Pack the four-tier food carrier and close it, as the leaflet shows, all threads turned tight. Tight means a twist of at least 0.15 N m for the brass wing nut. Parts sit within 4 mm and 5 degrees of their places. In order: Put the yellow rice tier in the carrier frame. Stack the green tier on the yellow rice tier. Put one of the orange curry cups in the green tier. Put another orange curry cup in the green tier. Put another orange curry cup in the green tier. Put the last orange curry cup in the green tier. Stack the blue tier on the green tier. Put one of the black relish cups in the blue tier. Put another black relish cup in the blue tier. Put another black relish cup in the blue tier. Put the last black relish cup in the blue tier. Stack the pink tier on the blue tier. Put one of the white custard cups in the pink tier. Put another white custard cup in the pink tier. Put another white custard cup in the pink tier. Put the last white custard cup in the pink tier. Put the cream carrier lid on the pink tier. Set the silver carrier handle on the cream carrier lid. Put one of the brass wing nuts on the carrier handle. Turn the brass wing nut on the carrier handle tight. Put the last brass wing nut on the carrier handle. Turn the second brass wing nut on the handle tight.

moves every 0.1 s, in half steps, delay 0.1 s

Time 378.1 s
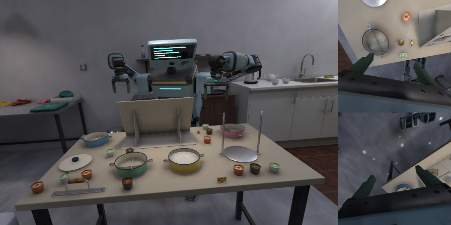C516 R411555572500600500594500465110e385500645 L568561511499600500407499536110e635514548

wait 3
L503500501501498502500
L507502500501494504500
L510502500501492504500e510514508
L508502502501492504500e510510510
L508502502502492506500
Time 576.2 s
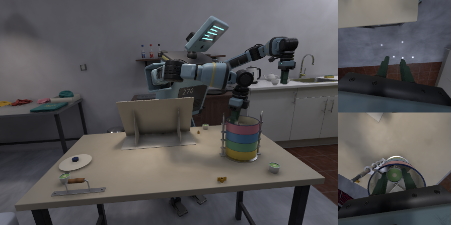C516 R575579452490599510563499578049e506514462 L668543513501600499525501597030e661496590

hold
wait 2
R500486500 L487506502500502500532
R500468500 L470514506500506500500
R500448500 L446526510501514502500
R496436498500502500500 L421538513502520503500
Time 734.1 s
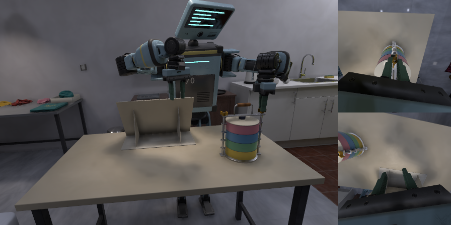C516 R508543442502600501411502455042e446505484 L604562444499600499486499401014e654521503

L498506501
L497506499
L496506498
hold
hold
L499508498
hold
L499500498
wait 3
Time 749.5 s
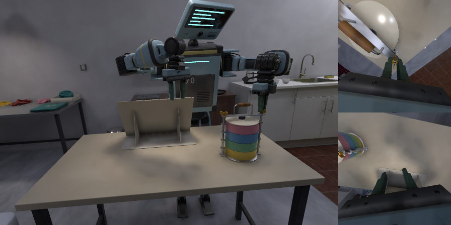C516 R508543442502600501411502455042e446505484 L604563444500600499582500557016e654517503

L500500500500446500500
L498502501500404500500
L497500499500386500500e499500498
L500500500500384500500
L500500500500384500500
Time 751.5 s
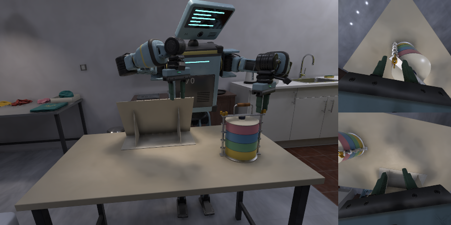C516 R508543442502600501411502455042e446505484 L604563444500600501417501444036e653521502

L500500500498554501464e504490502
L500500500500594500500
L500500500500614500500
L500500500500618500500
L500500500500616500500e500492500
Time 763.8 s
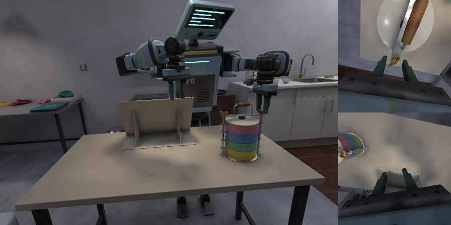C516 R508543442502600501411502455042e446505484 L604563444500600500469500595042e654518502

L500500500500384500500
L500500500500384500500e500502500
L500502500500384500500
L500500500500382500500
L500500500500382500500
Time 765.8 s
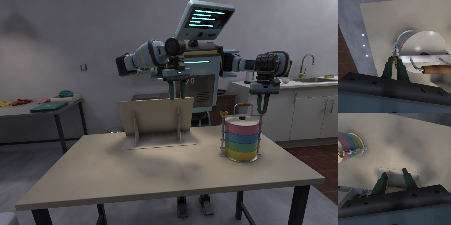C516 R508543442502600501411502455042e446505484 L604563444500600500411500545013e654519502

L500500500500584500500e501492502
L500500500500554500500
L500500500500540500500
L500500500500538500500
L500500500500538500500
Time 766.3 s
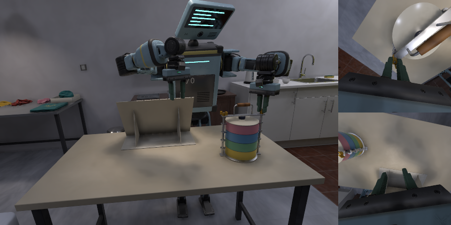C516 R508543442502600501411502455042e446505484 L604563444500600500449500586013e654518502

L500500500500542500500
L500500500500568500500
L500500500500598500500
L500500500500612500500e500492500
L500500500500612500500
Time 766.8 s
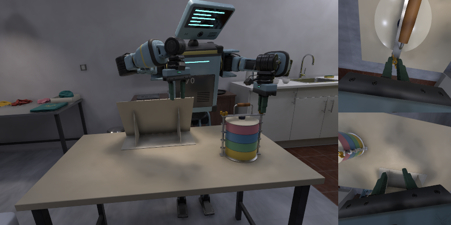C516 R508543442502600501411502455042e446505484 L604563444500600500520500598013e654518502

L500500500500586500500
L500500500500556500500
L500500500500542500500
L500500500500538500500
L500500500500538500500
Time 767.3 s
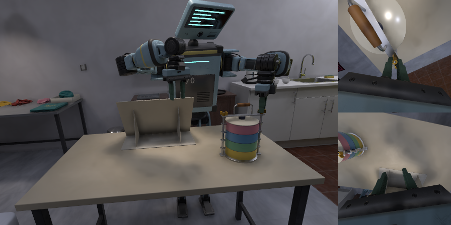C516 R508543442502600501411502455042e446505484 L604563444500600500571500570013e654518502

L500500500500536500500
L500500500500524500500
hold
L500500500500502500500
hold
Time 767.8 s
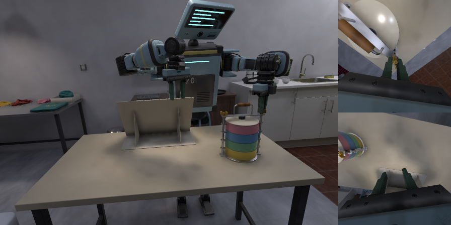C516 R508543442502600501411502455042e446505484 L604563444500600500583500556013e654518502

L500500500500500500529
L500500500500496500500e502492499
L500500500500490500500
L500500500500454500500
L500500500500412500500
L500502500500390500500
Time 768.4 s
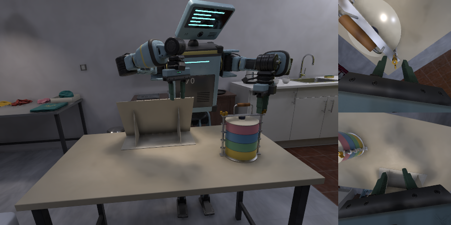C516 R508543442502600501411502455042e446505484 L604563444500600500566500575042e654517502

L500500500500384500500e498500501
L500498500500382500500
L500498500500382500500
L500504500503384501500
L500500500500384500500e501502497
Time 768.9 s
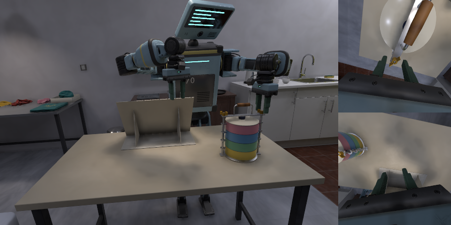C516 R508543442502600501411502455042e446505484 L604563444500600500463500593042e654519502

L500500500500384500500
L500500500500384500500
L500498500500384500500e498500501
L500500500500384500500
L500500500500382500500
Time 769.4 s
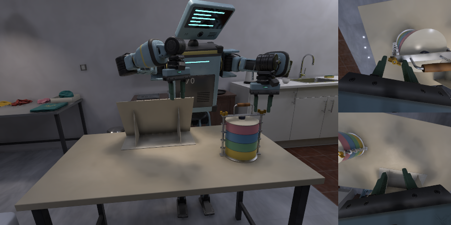C516 R508543442502600501411502455042e446505484 L604563444500600500400500508042e654519502

L500504500501386502500
L500500500500424500500
L500500500500470500500
hold
hold
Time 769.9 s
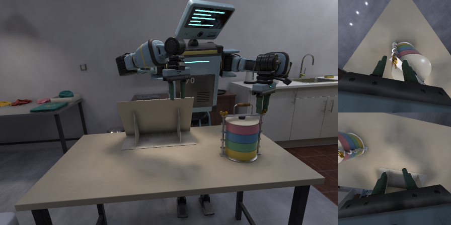C516 R508543442502600501411502455042e446505484 L604564444500600501418500443042e653521502

L500500500500504500460
L500500500500516500460
L500500500500556500461e503490501
L500500500500596500500
L500498500500612500500
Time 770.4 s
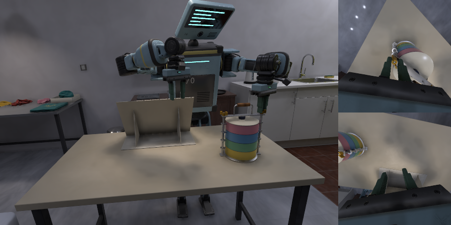C516 R508543442502600501411502455042e446505484 L604564444500600501405500470013e654520502

L500498500500616500500
L500498500500618500500e503492501
L500500500500612500500
L500500500500584500500
L500498500500554500500
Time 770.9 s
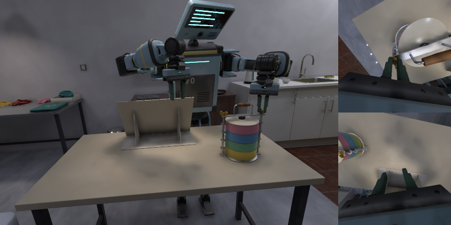C516 R508543442502600501411502455042e446505484 L604564444500600501427500568013e654519502

L500500500500540500500
L500500500500538500500
L500500500500538500500
L500500500500540500500
L500500500500566500500e503490501
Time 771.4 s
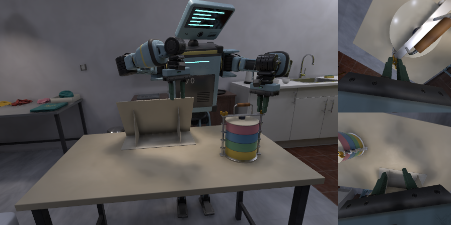C516 R508543442502600501411502455042e446505484 L604564444500600501459500591013e654519502

L500500500500598500500
L500500500500614500500
L500500500500616500500
L500500500500616500500e501494502
L500500500500612500500
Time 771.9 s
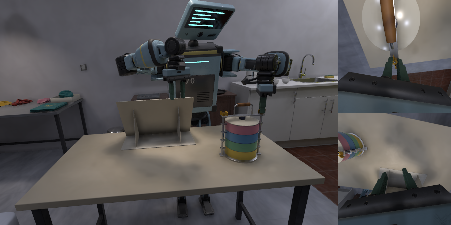C516 R508543442502600501411502455042e446505484 L604564444500600500551499586013e654517502

L500500500500572500500
R500500500 L500500500500478500500
hold
hold
hold
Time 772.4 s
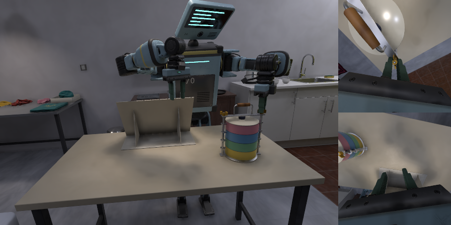C516 R508543442502600501411502455042e446505484 L604564444500600500569499572013e654517502

hold
L500500500500512500500
L500500500500526500500
L500500500500532500500
L500500500500530500500
L500500500500520500500
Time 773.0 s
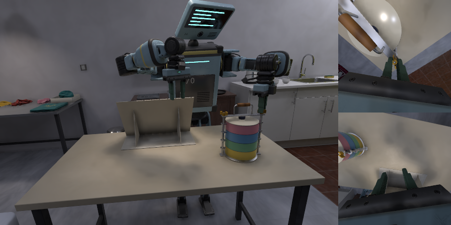C516 R508543442502600501411502455042e446505484 L604564444500600500580499560013e654518502

hold
L500500500500504500500
hold
L500500500500502500529
hold
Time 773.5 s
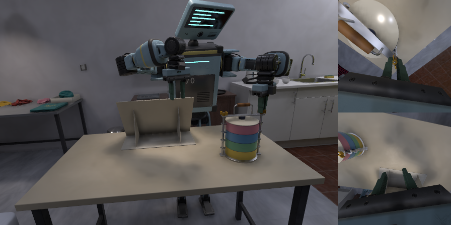C516 R508543442502600501411502455042e446505484 L604564444500600500583500555013e654518502

hold
hold
hold
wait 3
L500488500
L500476500
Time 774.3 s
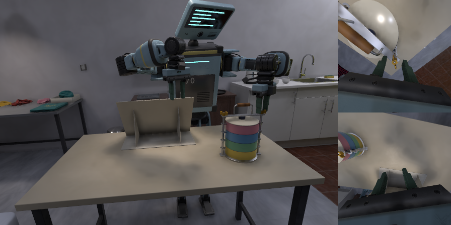C516 R508543442502600501411502455042e446505484 L604564444500600500584499555042e654517502

L501462502e499476498
L503456505
L513456522
L528466544
L543468565
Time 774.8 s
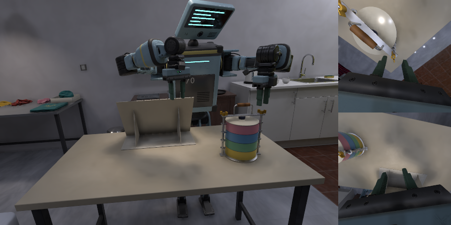C516 R508543441502600501411502455042e446505484 L606553447500600500584500555042e658512505

L552470581
L554472589
L556476590
L552480581
L544484570
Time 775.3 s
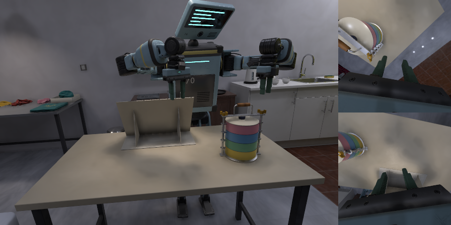C516 R508543442502600501411502455042e446505484 L620545470500600500584500555042e674511524

L530490550
L518494529e515490529
L508498511
L502498503
hold
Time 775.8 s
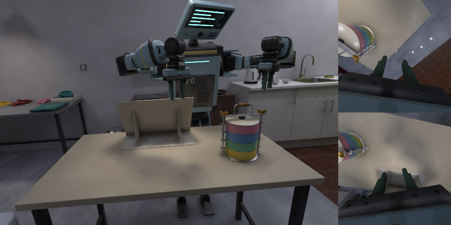C516 R508543442502600501411502455042e446505484 L626543479500600500584500555042e679509532

L500500500
hold
hold
hold
hold
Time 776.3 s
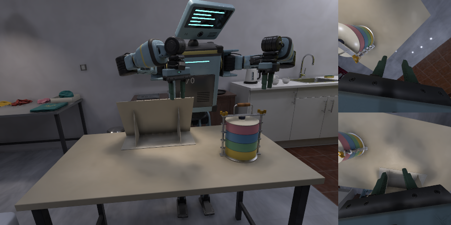C516 R508543442502600501411502455042e446505484 L626543479500600500584500555042e679509532

hold
hold
hold
hold
hold
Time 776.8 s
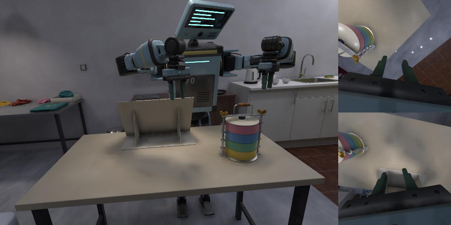C516 R508543442502600501411502455042e446505484 L626543479500600500584500555042e679509532

done
